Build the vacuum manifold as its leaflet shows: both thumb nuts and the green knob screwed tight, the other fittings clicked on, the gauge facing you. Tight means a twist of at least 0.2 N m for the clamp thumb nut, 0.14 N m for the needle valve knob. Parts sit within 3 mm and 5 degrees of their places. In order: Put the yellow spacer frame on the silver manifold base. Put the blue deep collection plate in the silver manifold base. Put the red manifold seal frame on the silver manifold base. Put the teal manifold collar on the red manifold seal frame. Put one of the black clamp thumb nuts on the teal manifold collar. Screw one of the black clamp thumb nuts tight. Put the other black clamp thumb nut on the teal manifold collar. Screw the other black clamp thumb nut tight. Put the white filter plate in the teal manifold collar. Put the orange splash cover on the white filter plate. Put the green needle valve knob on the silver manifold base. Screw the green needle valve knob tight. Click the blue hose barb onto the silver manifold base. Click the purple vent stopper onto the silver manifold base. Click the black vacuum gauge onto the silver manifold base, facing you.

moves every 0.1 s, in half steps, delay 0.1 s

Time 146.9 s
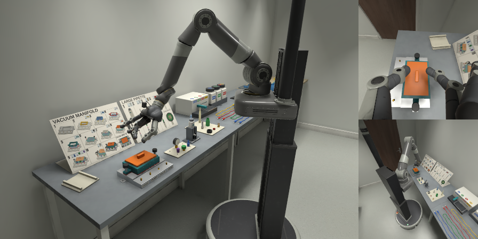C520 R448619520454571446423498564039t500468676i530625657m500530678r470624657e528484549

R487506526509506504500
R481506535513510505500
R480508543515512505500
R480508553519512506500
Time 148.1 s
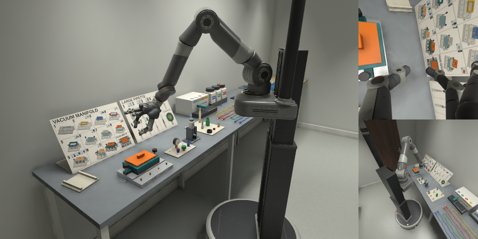C520 R440624563442581501445460573039t500468676i530625657m500530678r470624657e529484542

R535496592531522486500e510500471
R547494584528522483500e510500471
R555494576525520478500
R559492564519520475500
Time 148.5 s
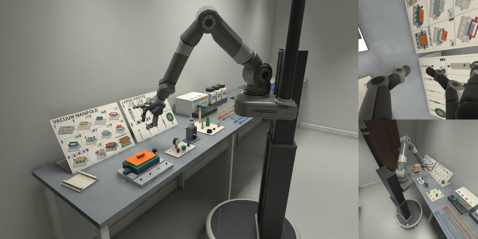C520 R449623583454584527451450572039t500468676i530625657m500530678r470624657e531484537

R565492553515520474500e510502469
R568492539509518475500e510502467
R567494523503516474500e510502469
R564494508499514473500e509502473
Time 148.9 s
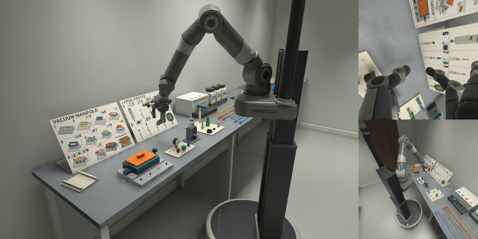C520 R464621593474588539452453574039t500468676i530625657m500530678r470624657e533484532

R560494497494512477500e509502473
R554494486490512480500e511502476
R548494475485510481500e510502480
R539492469483506484500e510500480
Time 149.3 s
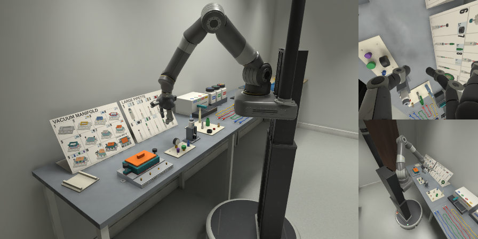C520 R476620592492593535452466581039t500468676i530625657m500530678r470624657e535483527

R530492463482504488500e508500481
R522492457480504490500e507500485
R514492458479502492500e507502487
R508492459478500496500e506502489
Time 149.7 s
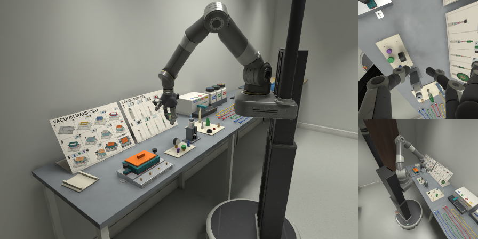C520 R483619582501598521453482586039t500468676i530625657m500530678r470624657e537483523

R504490460480500498500e508500491
R501490464482500501500e506498491
R500490467485500501500e505498493
R497492473487498502500e505498495
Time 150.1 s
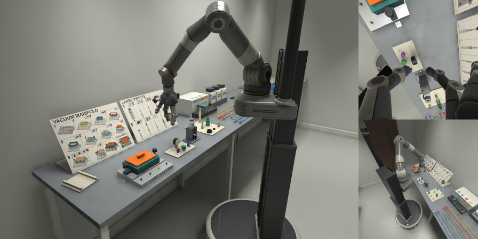C520 R483616574501600507452494588039t500468676i530625657m500530678r470624657e539483520

R496494479489498502500e503500496
R496494487492500500500e500500498
R499496494
hold
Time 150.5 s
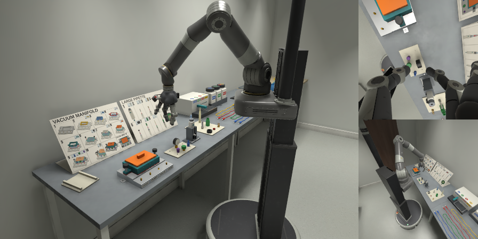C520 R482615569500600500452500588039t500468676i530625657m500530678r470624657e540483519

R500500498
hold
R500500500
hold
R506508501500502500500
R514518501500506500500
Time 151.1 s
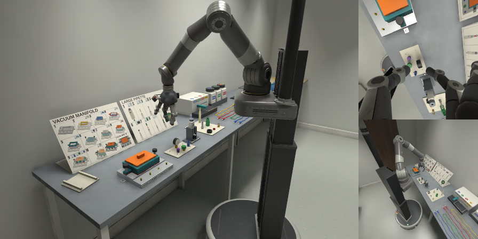C520 R483615569500600500452500588039t500468676i530625657m500530678r470624657e540483519

R525534499500510500500
R535548497500516502500
R547566497500522502500
R556578496500526500500e476532489
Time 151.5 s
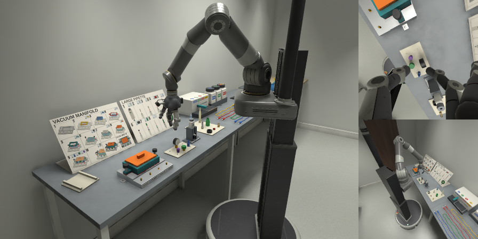C520 R489624568500600500461500592039t500468676i530625657m500530678r470624657e538485518

R555580498500524500500e472538488
R547574497500520500500e470536496
R537562499500516500500
R527548499500512500500
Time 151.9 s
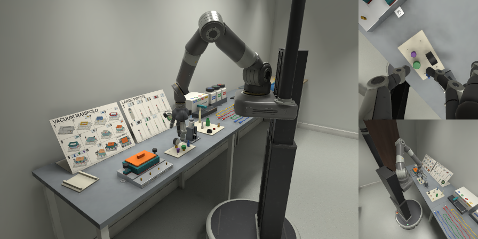C520 R500641568500600500477500597039t500468676i530625657m500530678r470624657e532492517

R516534499500508500500
R508522500
R504512499
hold
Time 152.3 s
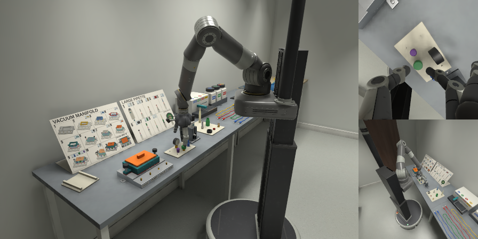C520 R503648568500600500482500598039t500468676i530625657m500530678r470624657e528497518

hold
hold
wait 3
R500508502
R499518504
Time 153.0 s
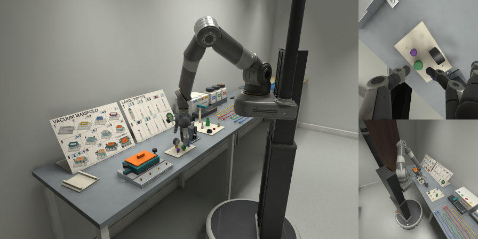C520 R503648568500600500482500598039t500468676i530625657m500530678r470624657e528497518

R499526504
R500526502
R502522500
R502514500
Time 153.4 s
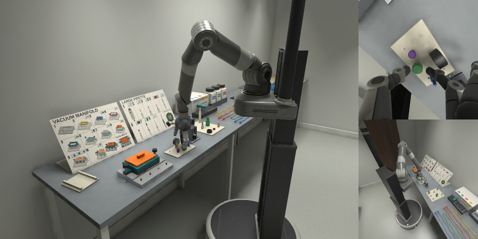C520 R503654568500600500482500598039t500468676i530625657m500530678r470624657e525501519

hold
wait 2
Rt500509500m500492500
Rt500502499m500497499
R500500500t500508498i500496504m500488497r500497503
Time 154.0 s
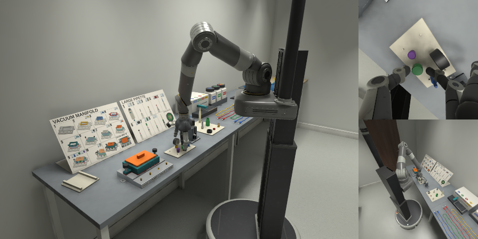C520 R503655568500600500482500598036t500469676i530625657m500528678r470624657e524503519

Rt500505500i500501500m500496500r500500499
Rt500503501r500501499
Rt500502499i500500499m500496499r500501499
Rt500509497i500496503m500484494r500494505
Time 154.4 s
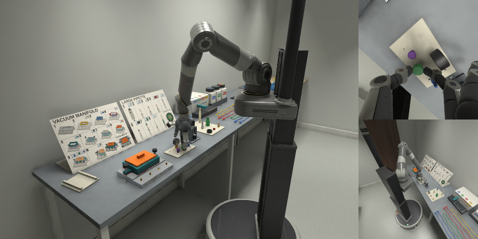C520 R503655568500600500482500598025t500474676i530624658m500523678r470624658e524503519

Rt500516494i500493506m500474489
Rt500516494i500493505m500475489r500492506
Rt500518493i500494504m500474489r500492506
Ri500496503r500492506
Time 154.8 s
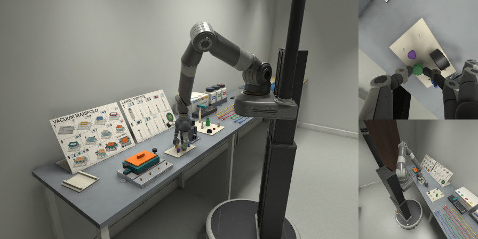C520 R503655568500600500482500598022t500475675i530614666m500520677r470618663e524503519

Ri500499500r500492505
Ri500501499r500492505
R500494500r500492505
R500484500i500495503r500492505
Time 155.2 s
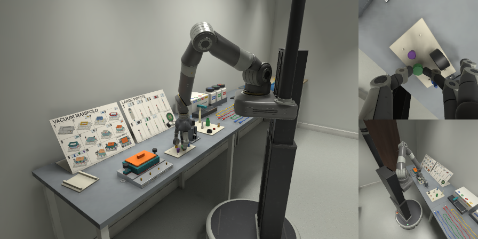C520 R503655568500600500482500598022t500475675i530608670m500520677r470608669e524503519

R497472495500502500500r500492504
R492460486500504500500
R482456466500510500500i500497502r500495502
R469460441500516500500
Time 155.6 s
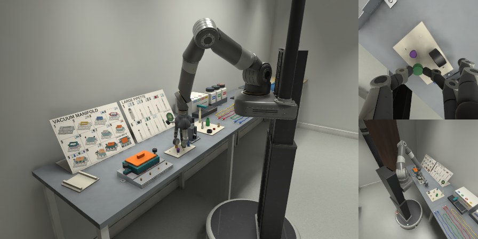C520 R502649567500600500483500599022t500475675i530603673m500520677r470598675e527498518

R454466420500522500500e550502430
R445474404500528500500i500500499r500498501
R441482393502532500500
R438490390502532500500i500499500
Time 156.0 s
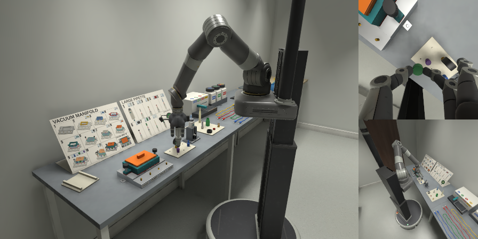C520 R493642550500600500499500600022t500475675i530601674m500520677r470596676e538497504

R440498391500532500500i500495502
R443504395498530500500e520552447
R447510406500528500500i500495502
R454514420500524500500
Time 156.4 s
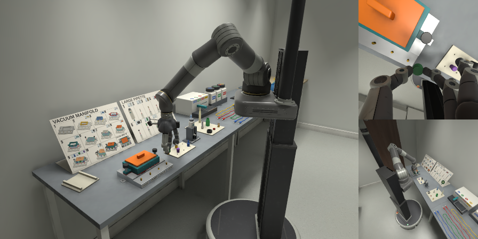C520 R480641527501600501523499597022t500475675i530598675m500520677r470595676e545507490

R463518436500518502500
R473522452498514502500
R483522470498510502500
R491518484
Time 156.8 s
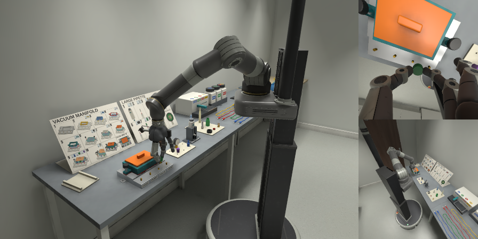C520 R471645512501600501538498593022t500475675i530595676m500520677r470594676e546517484

R497512495500502502500
R498504500
hold
R500500500
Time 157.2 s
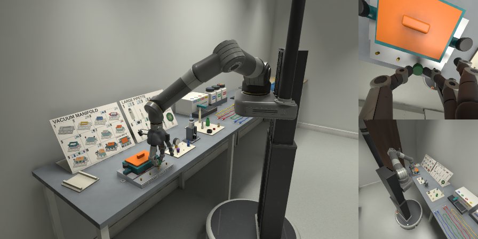C520 R470647510500600501540499592022t500475675i530595676m500520677r470594676e545520483

hold
hold
R500504500
R500508498
R500510498
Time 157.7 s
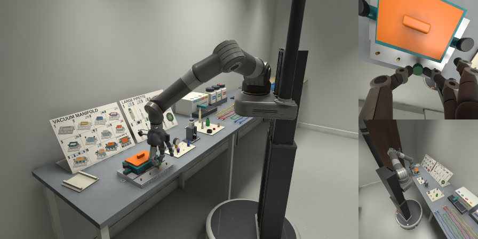C520 R470648509500600501540499592022t500475675i530595676m500520677r470594676e545520483

R500510500
R500508502
R500506500500504500500
R500504500500528500500
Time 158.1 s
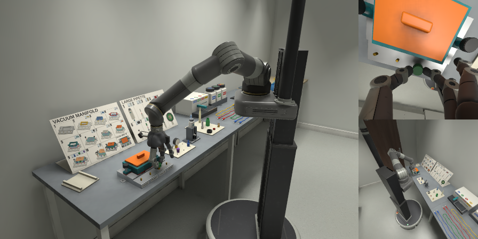C520 R470650509500600501540499591022t500476675i530595676m500520677r470594676e545522483

R500502500500550500500
R500502500500538498500
R500502502500516498500
R500502502500504500500
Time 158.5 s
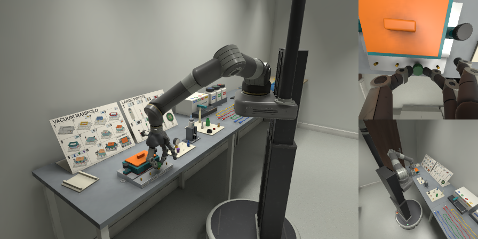C520 R470650509501600501562498579021t500476675i530595676m500520677r470594676e545524482

hold
Rt500513496m500480492
R500504502t500504499m500493498
Rt500499500m500501500
Rt500498500m500502500
Rt500497500m500503500
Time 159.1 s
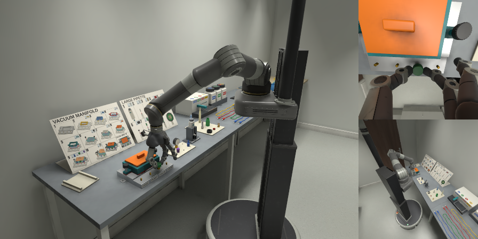C520 R470650509501600501563499578024t500475675i530595676m500522677r470594676e546525481

Rt500496500m500503500
R502500500
Ri500504498m500503500r500504498
Ri500515492m500503500r500516492
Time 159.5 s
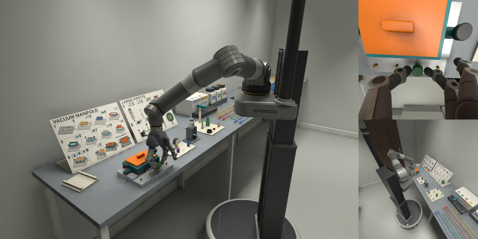C520 R470651509501600501563498578031t500471675i530595676m500525677r470594676e545525482

R505500497t500499501i500520488m500503501r500520489e507506493
R523500486500500502500t500499501i500519488m500503501r500518488
R543500480i500513491r500513490
R538500493t500499500i500509493r500510492
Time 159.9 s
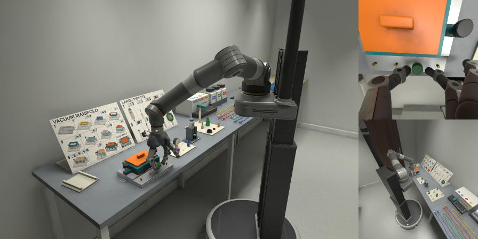C520 R472651508501600501563499578036t500469676i530614665m500528678r470613666e548525480

R518500512i500506495r500507494
R488500528498500500500
R467500536r500502498
R456500536
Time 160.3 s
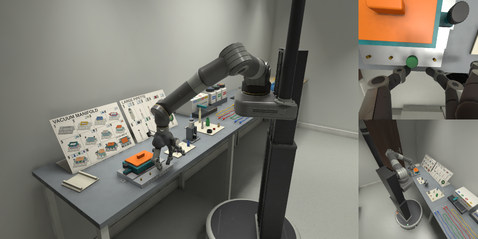C520 R476651509500600500563500578038t500468676i530624658m500529678r470623658e550523479

R454500536502500500500
R456502506t500506499
R464500467t500506499
R493500454t500502500
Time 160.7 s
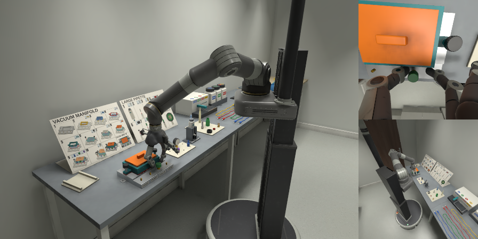C520 R467651514500600500562500578039t500467676i530624657m500529678r470624657e542525484

R524500462
R543500466e542494473
R550500465m500495499
R547500497m500494499
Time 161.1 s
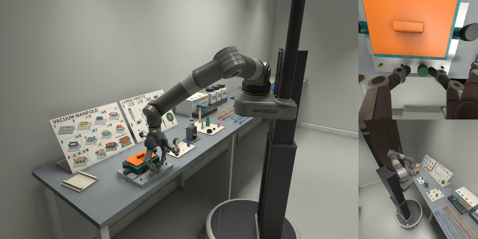C520 R469651506500600500562500578042t500469676i530624657m500534679r470624657e547526480

R538500536m500498500
R505498550
R473500544
R457502534
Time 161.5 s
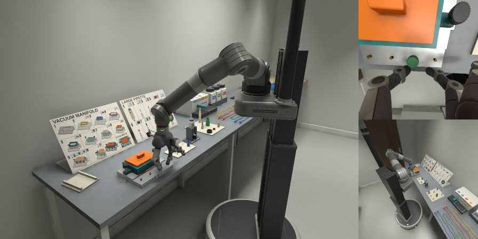C520 R476651509499600500562500578037t500468676i530624657m500529678r470624657e550522480

R454502536
R458502508t500505499
R463500469t500505499
R491500451t500502500e513518484
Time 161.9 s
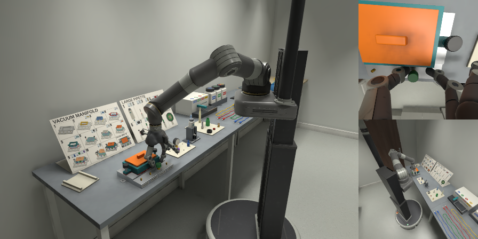C520 R467651514500600500562500578039t500467676i530624657m500529678r470624657e542525484

R524500460t500500499
R543498466t500499500m500499500
R550500465m500495499
R547500497
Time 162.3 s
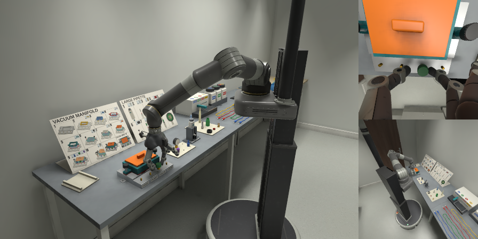C520 R469651506500600500562500578042t500469676i530624657m500534679r470624657e547526480

R538500536
R505498550
R473500544m500501500
R457500534
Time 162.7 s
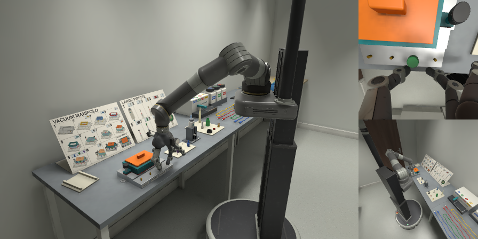C520 R476651509499600500562500578038t500468676i530624657m500529678r470624657e549522480

R454502536t500504499
R456502506t500506499e478526508
R463500469
R493500452t500502500m500499500
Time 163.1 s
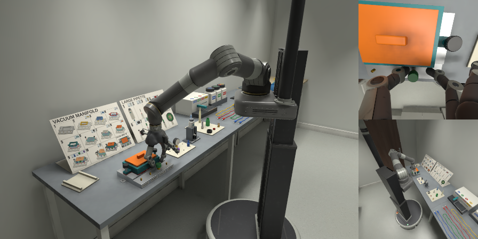C520 R467651514500600500562500578040t500467676i530624657m500530678r470624657e542526484

R524500462t500500501
R543498466t500499500
R548500464
R545500497m500494499
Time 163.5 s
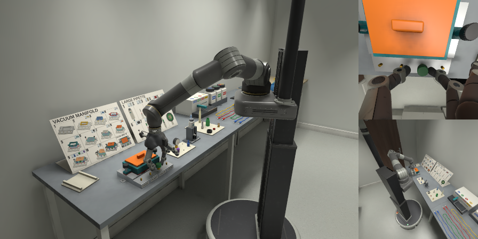C520 R469651506500600500562500578042t500469676i530624657m500534679r470624657e547526480

R540500538m500498500
R507498550e486494510
R471500543m500501500
R457502534
